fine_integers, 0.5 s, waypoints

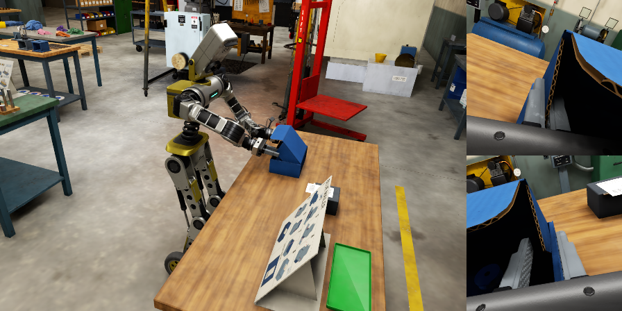R 487 -62 116, 99 4 -15, 3 -100 -2, 30. L 526 150 117, 99 13 -2, 13 -99 11, 2. Base. Camera 769 -1560 887, -29 84 -47, 94 35 4
48667,-6154,11551,-23556,-233,-20268,3022,52592,15033,11702,-22207,-2618,-21883,221,0,0,0

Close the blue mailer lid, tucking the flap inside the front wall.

45385,-8417,14215,-27094,-6886,-11978,5644,52542,14982,11611,-22232,-2618,-21851,0,2,-1,0
